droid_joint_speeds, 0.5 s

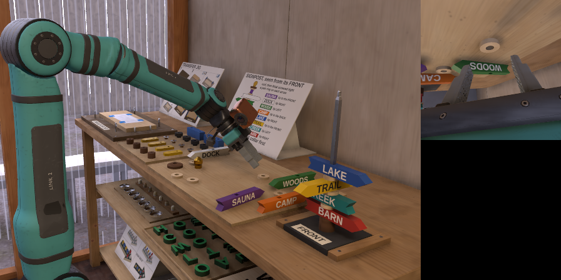R joints -5 -4 119 -47 51 84, 671 -72 885, 41 -53 -74, 80 61 0, 60. Camera -241 -982 1288, 61 75 -26, 78 -62 1

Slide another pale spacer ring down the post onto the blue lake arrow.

[0.05, 0.07, 0.03, -0.06, -0.10, 0.05, 0.46]
